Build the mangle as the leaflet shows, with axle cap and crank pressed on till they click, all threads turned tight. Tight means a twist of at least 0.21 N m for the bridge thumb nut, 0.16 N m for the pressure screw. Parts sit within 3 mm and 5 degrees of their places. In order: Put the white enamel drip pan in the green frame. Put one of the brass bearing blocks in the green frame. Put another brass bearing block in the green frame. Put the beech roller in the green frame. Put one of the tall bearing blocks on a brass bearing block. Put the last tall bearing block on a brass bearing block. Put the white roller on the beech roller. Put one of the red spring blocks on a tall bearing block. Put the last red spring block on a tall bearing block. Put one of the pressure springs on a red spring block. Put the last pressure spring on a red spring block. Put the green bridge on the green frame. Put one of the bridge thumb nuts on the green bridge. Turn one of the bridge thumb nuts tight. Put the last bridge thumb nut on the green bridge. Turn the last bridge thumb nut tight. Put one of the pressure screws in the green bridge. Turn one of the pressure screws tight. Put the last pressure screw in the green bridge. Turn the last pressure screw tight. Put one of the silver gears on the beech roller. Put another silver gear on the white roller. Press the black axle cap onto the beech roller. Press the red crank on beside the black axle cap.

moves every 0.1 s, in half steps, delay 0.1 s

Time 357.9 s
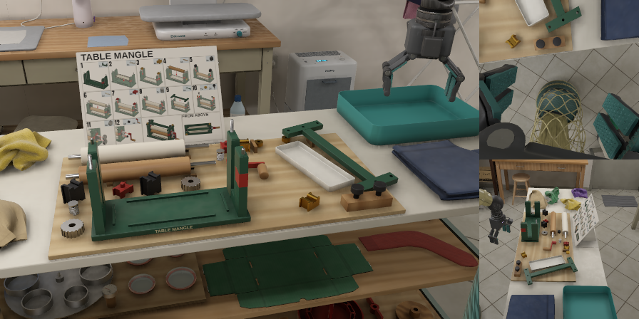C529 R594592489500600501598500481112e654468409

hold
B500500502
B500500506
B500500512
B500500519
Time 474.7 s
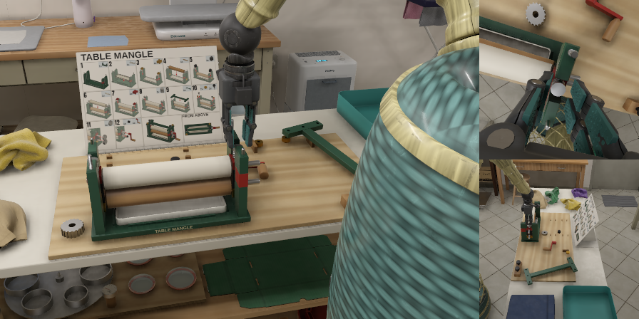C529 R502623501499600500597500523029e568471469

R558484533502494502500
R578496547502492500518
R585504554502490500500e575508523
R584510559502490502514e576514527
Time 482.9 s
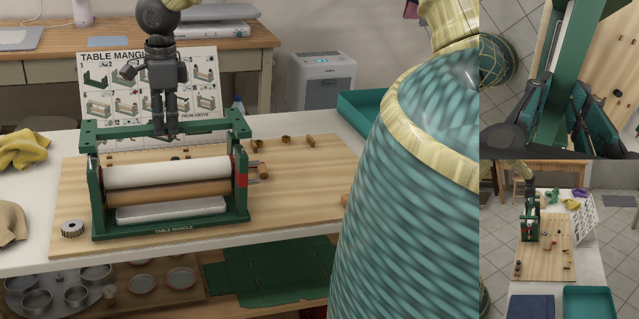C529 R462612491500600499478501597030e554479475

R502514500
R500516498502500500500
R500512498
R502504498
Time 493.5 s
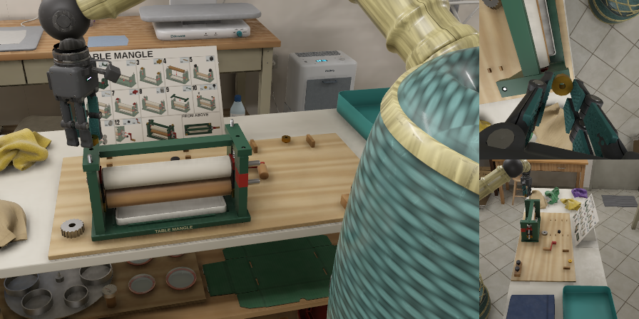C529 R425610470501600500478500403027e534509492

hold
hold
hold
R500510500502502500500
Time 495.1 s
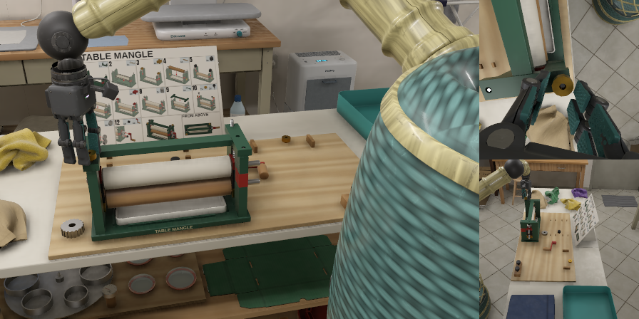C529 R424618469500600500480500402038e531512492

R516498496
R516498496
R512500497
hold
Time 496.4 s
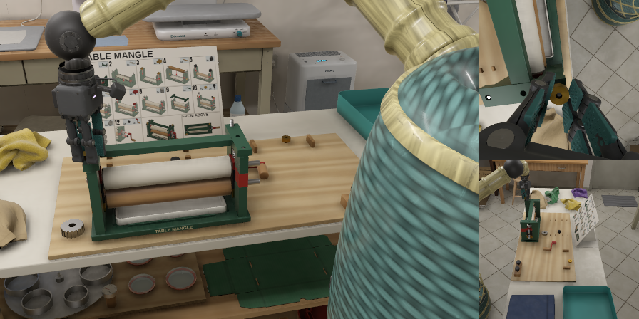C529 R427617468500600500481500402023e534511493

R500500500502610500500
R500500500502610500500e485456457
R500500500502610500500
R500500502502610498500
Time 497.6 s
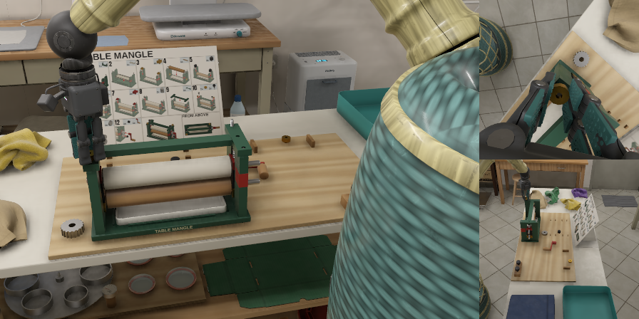C529 R427617468499600499442500581022e521486459

R502500502502610498500
R502500504502610498500
R502498504502610496500
R502498504502610496500
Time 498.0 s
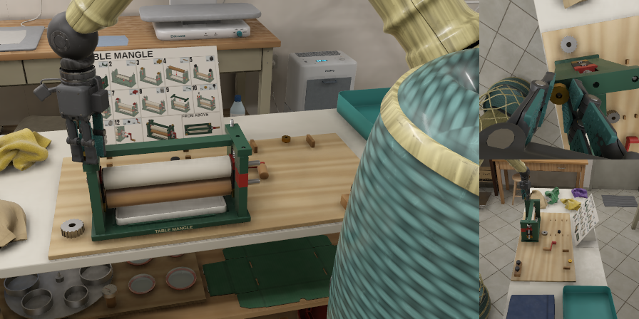C529 R427618468499600499532501595022e514482442

R502498504502610498500
R502498504504610498500
R500498504504610498500
R500498504504608498500e467510425
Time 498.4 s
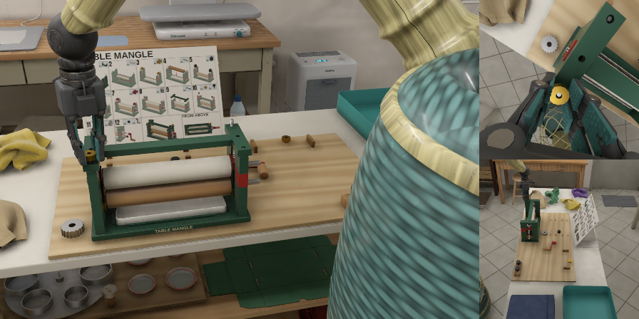C529 R427618468499600499592501540022e507481425

R500498504504602498500e478508454
R500498504502596500500e489504477
R503498506502592500500e495502489
R501498506502592498500e497502492
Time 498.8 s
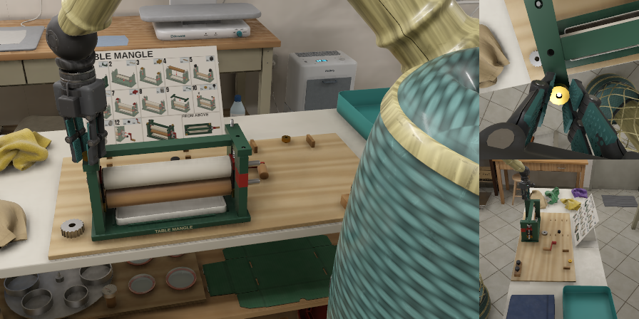C529 R427618468499600499593500464022e502483415

R500498504502592500500e500500502
R500498504502592500500e502500500
R500498504502590500500e497502494
R500498504502590500500e500500500
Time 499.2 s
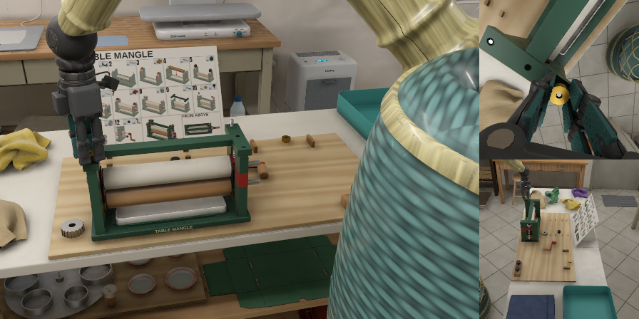C529 R427618468499600500548500412022e502483415

R500498504502592500500e500498502
R500498504502574500500e500500502
R500498504502538500500
hold
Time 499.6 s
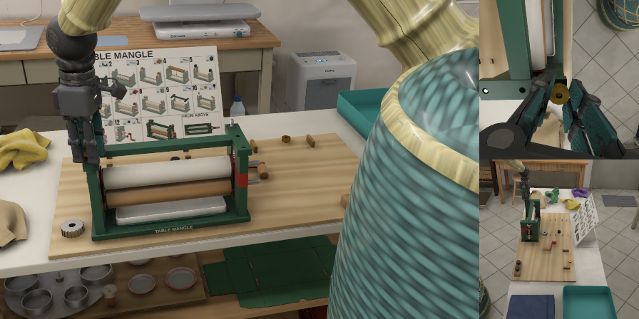C529 R427618468500600500486500401022e502483415

hold
R500498504502498500511
hold
R500498504
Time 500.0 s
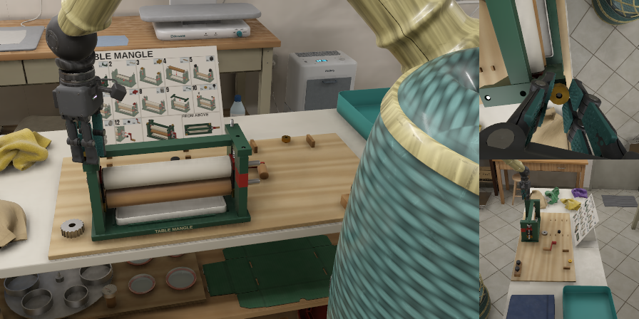C529 R427618468499600500481500402024e502483415

hold
R500500498500494500500
R502500498500458498500
R502500500500416498500e528490563
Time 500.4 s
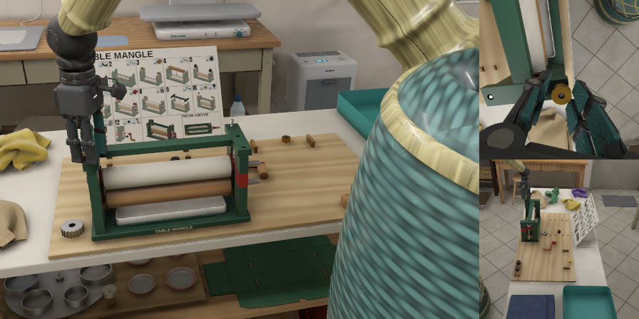C529 R427618468499600500483500401034e502483415

R500500500498394500500
R500500500498390500500
R500500498498390500500
R500500496500390500500e536504584
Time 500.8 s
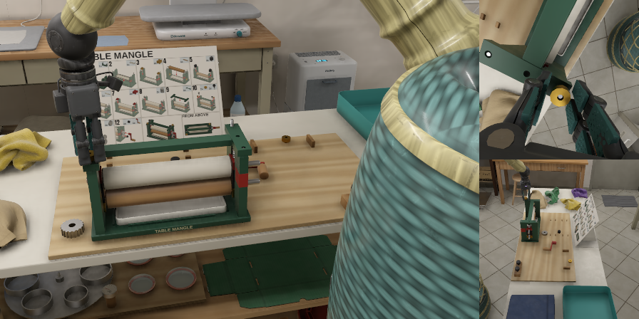C529 R427618469500600500552500415034e509481430

R500500500500390500500
R502500502498390500500
R500500500498390500500
R500500498498390500500e532524581
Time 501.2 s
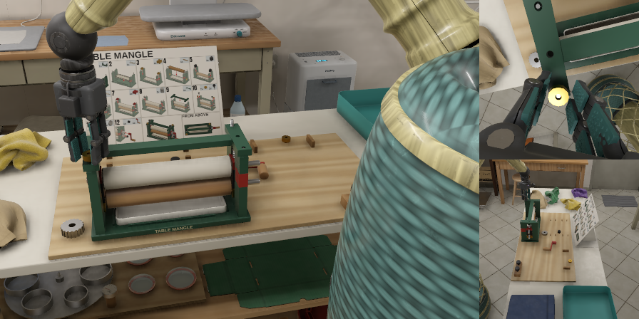C529 R427618469500600500598500482034e517483448

R500500496500390500500
R500502498500392500500e529534575
R500500498498390500500
R500500500498390500500
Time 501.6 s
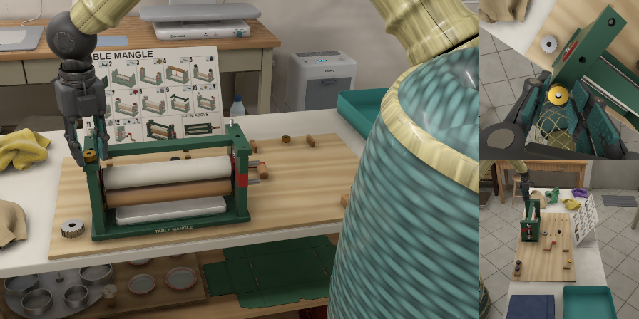C529 R427618468500600500579500561034e523488464

R500500500500390500500e522540564
R500500498500390500500
R500500498498392500500
R500500498498390500500e518546552
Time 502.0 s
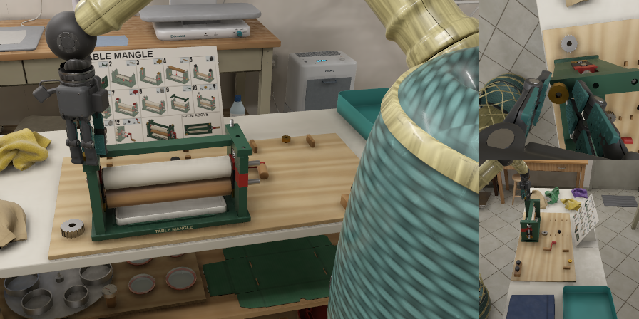C529 R427618468500600500507500600034e529497479

R500502498500390500500
R500500500500390500500e513546545
R500500498500390500500
R500500498498390500500e510544537
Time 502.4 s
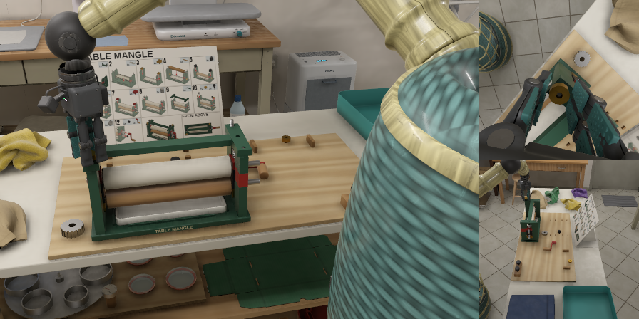C529 R427618469500600500431500572034e532507489

R500500498498390500500
R500500498498390500500e510542531
R500500498500392500500
R500500500500394500500e507536525
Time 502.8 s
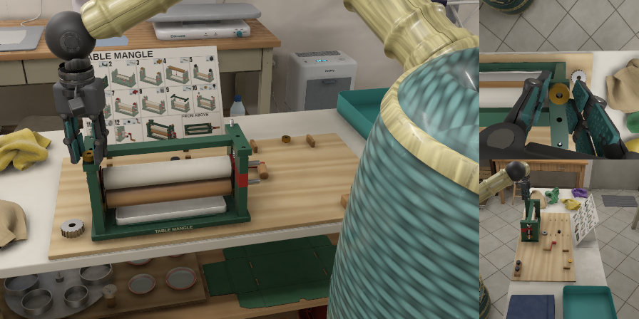C529 R427618468500600500400500498034e535516496

R500500498498394500500
R500500498498394500500e507536521
R500500500500396500500
R500500498500396500500e506530517
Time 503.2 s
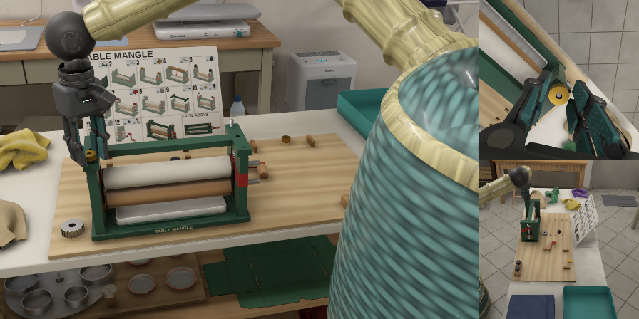C529 R427618468500600500432500426034e536523501

R500500498500422500500
R500500500498466500500
R500500498498492500500
R500500498500500500479
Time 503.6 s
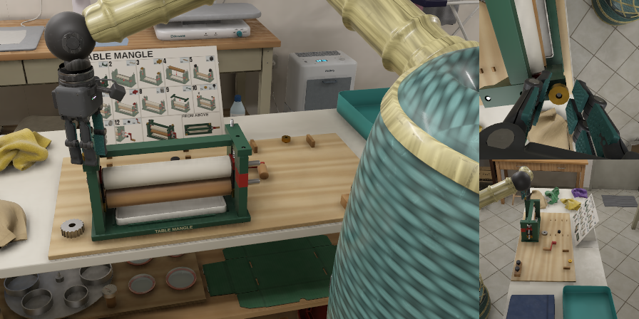C529 R427618469500600501480501402034e537528504

hold
hold
hold
hold
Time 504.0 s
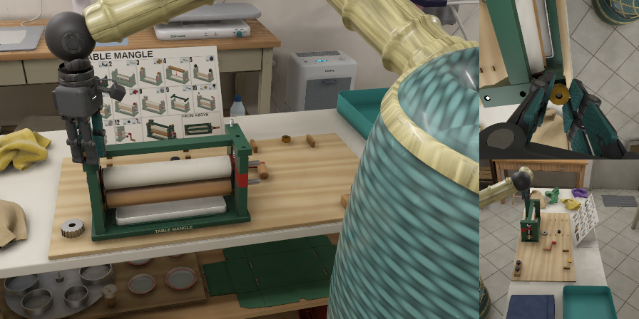C529 R427618469500600500480500402023e537528504

R500500498500528500500
R500500498500570500500e499480490
R500500498502596500500e496476486
R500500498502604500500
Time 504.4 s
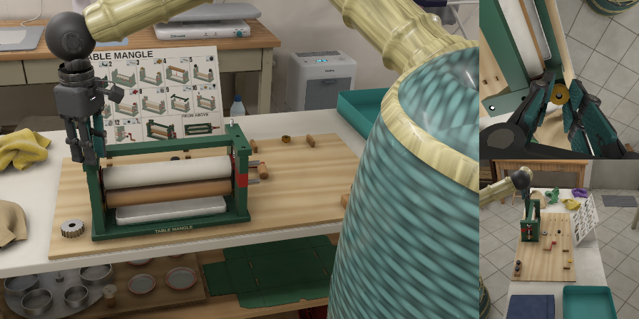C529 R427618469500600500457500410022e537526503

R500500500502606500500e496466480
R500500500502604500500
R500500500502604500500e493466477
R500500500502606500500
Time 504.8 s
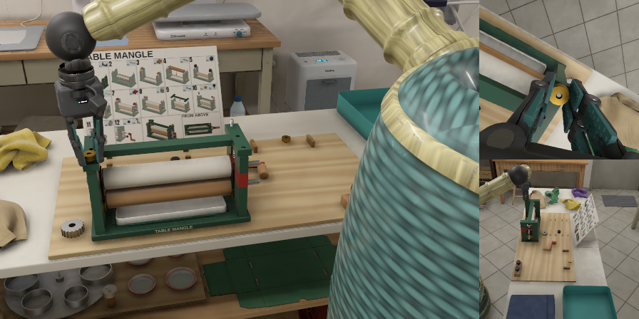C529 R427618469500600500406500467022e535519499

R500500500502606498500e491464473
R500500500502608498500
R500500500502610498500e488458465
R500500500502610498500
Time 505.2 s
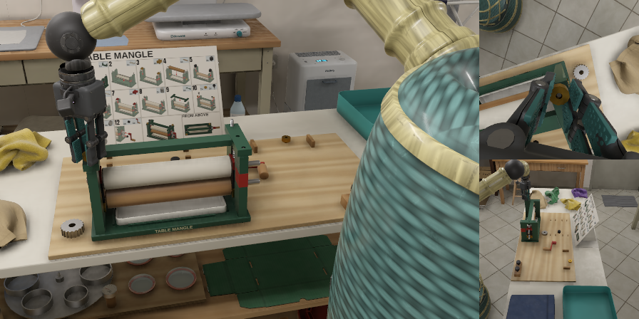C529 R427618468500600500411500546022e534511493

R502500500502610498500e485458457
R502500500502610498500
R502500500502610498500e480456450
R502500500502610498500
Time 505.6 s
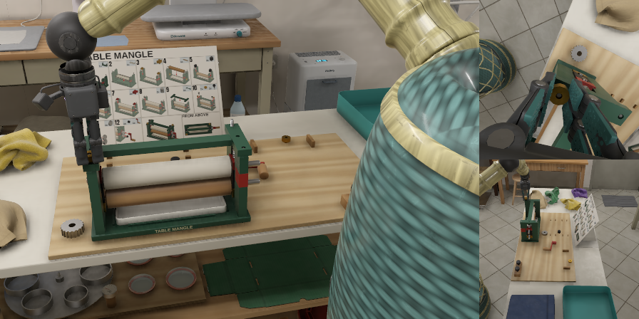C529 R427618468500600499464500593022e531502484

R502500500502610498500e477458442
R502500500502612498500
R502500502502612498500
R502500502502610498500e472464431
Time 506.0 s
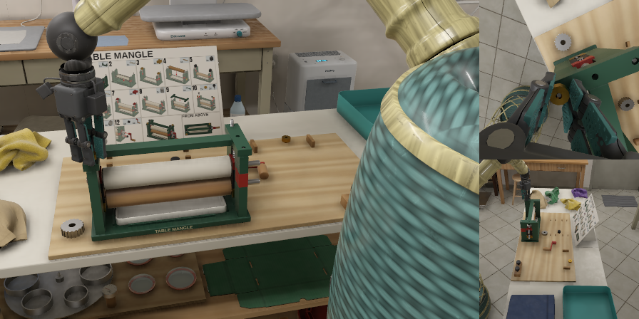C529 R427618468499600499554501584022e526493472

R502498502502610498500
R502498502502610498500
R502498502502610498500e467476423
R500498502502610498500
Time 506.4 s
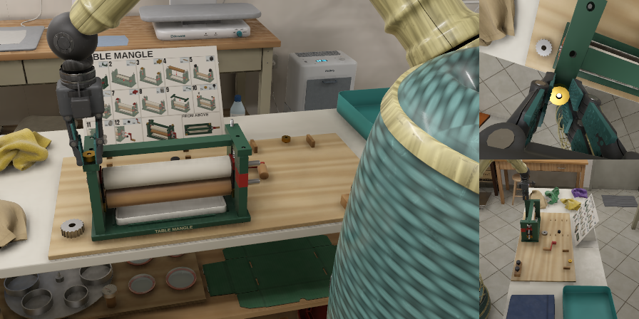C529 R427618468499600499599501516022e520485456

R502498502502610498500
R500498504502610498500e464488416
R500498504502610498500
R500498504502610498500e462498416
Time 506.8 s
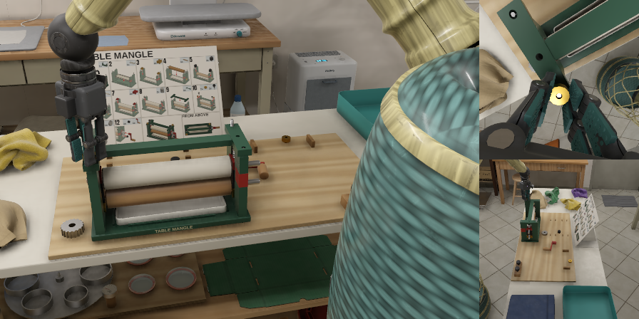C529 R427618468499600499578500437022e513481440

R500498504502610498500
R500498504504610498500e462506414
R500496504504598498511
R500496504502554498500
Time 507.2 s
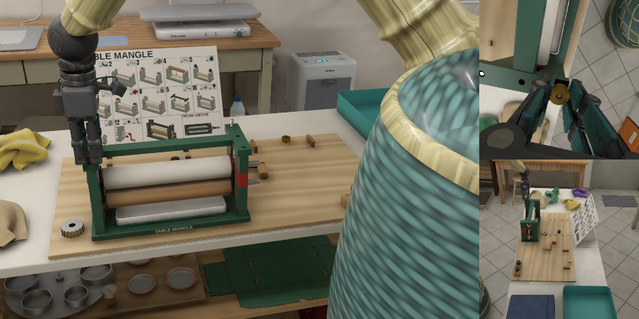C529 R427618468499600499506499400022e505482423

R500498504502516498500
hold
hold
hold
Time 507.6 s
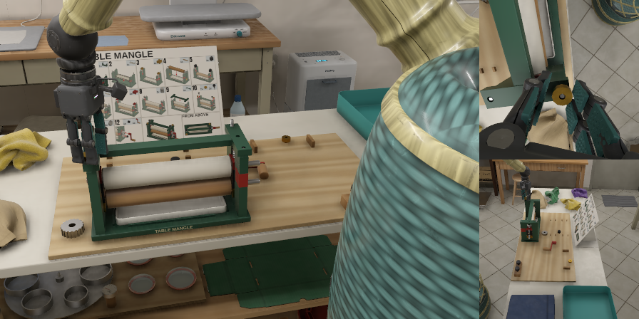C529 R427618469500600500481500402034e503483417

hold
hold
hold
hold
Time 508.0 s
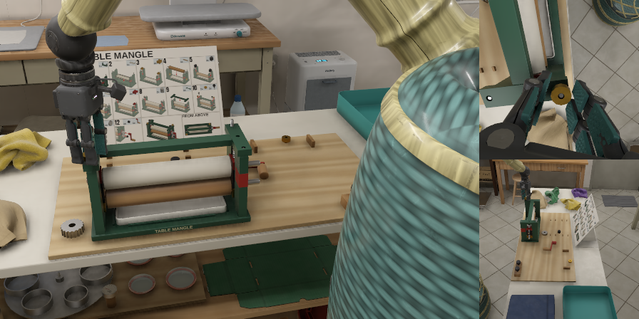C529 R427618469500600500481500402034e503483417

R502498498500454500500
R502500500500408500500
R500500502498390500500e538490582
R500500500498390500500
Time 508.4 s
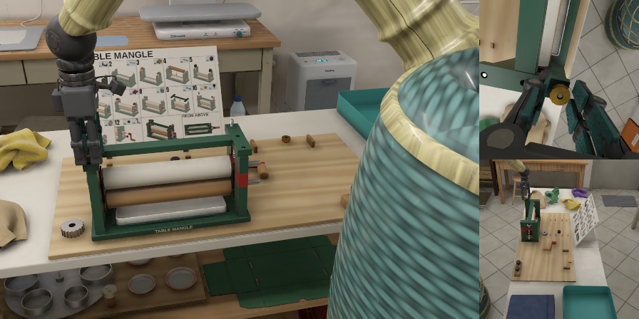C529 R427618468500600501526500403034e505482423

R500500500498390500500
R500500498500390500500e536506584
R500500498500390500500
R502500500498390500500
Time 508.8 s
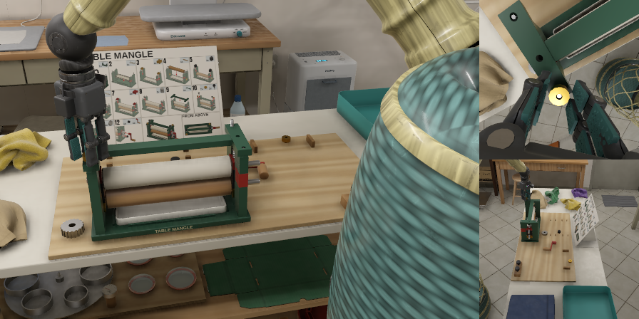C529 R427618468500600501589500454034e513482441

R500500500498390500500e534522583
R500500498498390500500
R500502498498392500500
R500500498500390500500e529534573
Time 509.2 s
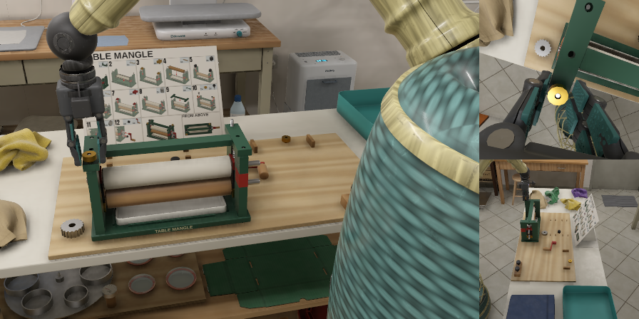C529 R427618468500600500593500536034e521486458

R500500498500390500500
R500500498498390500500
R500500498498390500500e524544566
R500500500500392500500
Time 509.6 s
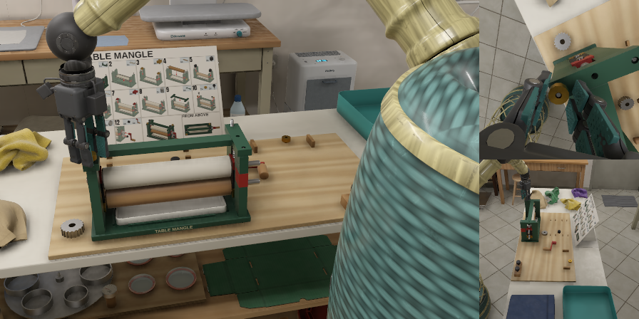C529 R427618468500600500536500593034e527494473

R500500500500390500500e519546556
R500500498498390500500
R500502498498390500500
R500502498500390500500e513544541
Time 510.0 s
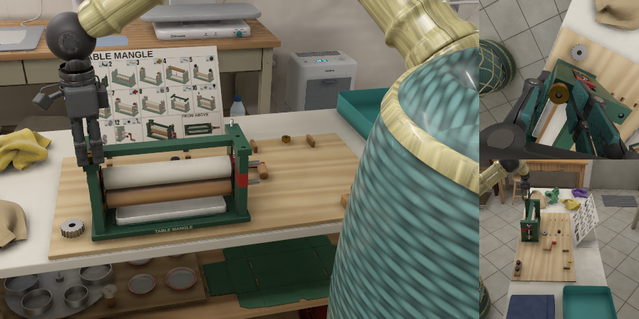C529 R427618469500600500455500589034e531503486

R500500498500390500500
R500500498498390500500e512542537
R500500498498392500500
R500500500500394500500e510538529
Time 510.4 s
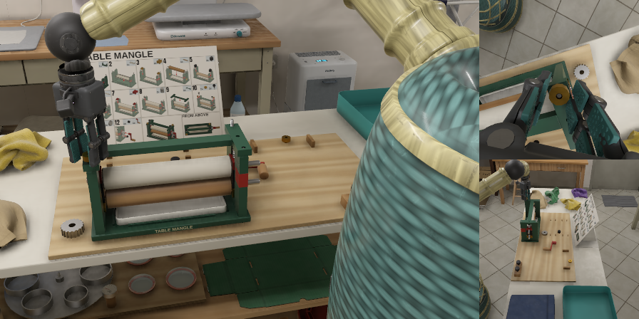C529 R427618468500600500404500527034e534513494

R500500498500396500500
R500500498500396500500e509536523
R500500498498394500500
R500500500498396500500
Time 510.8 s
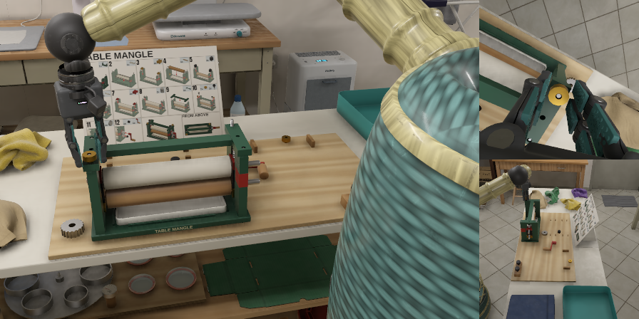C529 R427618468500600501413500450034e535520500

R500500500500396500500e506532519
R500500498500394500500
R500500498498422500500
R500500500500466500500
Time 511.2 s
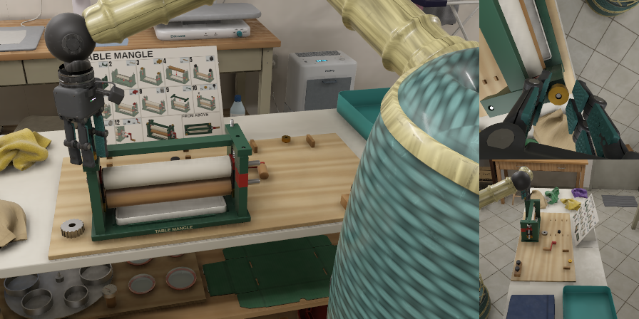C529 R427618469500600500473500404034e537527503

hold
R500498498500500500479
hold
hold
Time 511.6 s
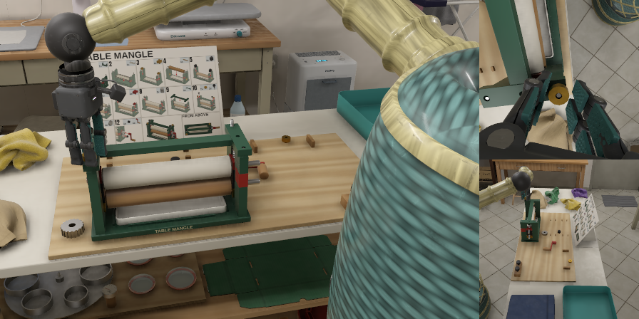C529 R427618469500600500480500402034e537528504

R500500498
hold
R500500498
hold
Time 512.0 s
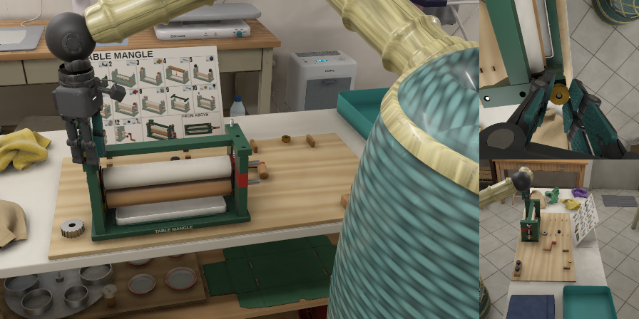C529 R427618469500600500480500402023e537528504

R500500498500528500500e500498500
R500500498500570500500
R500500498500596500500e496474486
R500500498502604500500
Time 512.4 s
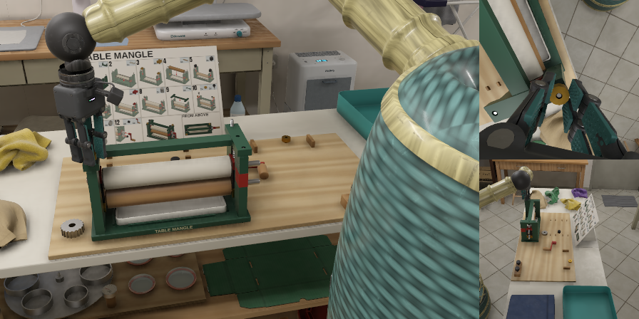C529 R427618469500600500448500414023e537526503

R500500498502606500500e496470482
R500500500502606500500
R500500500502606500500
R500500500502604498500e491466475
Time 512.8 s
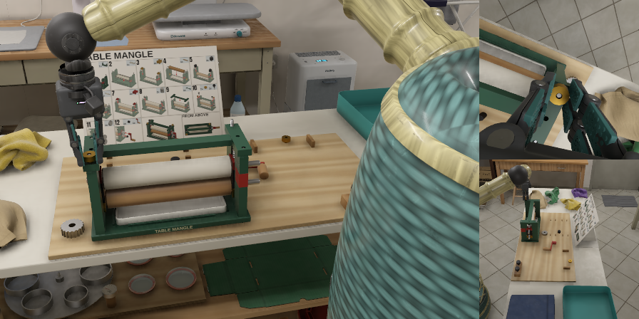C529 R427618469500600500403500477022e536520499

R500500500502604498500
R500500500502608498500e490464471
R500500500502610498500
R500500500502610498500
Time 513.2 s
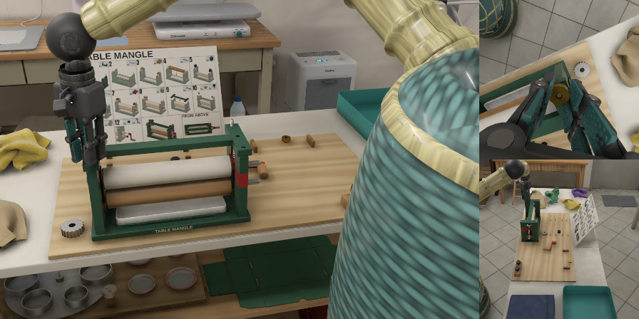C529 R427618468500600500416500555022e534512494

R502500500502610498500e485458461
R502500500502610498500
R502500500502610500500e482458454
R502500500502610498500
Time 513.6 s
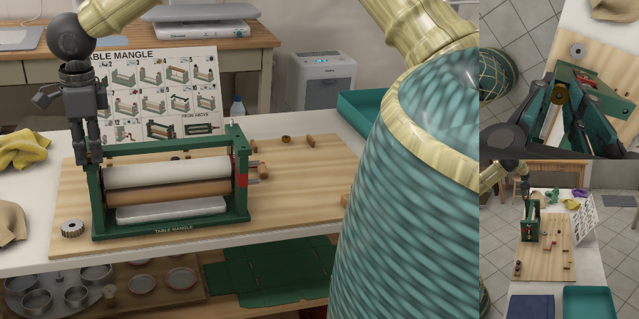C529 R427618468500600499484501599022e531503485

R502500500502610498500
R502500500502610498500e477458438
R502500502502610498500
R502500502502610498500
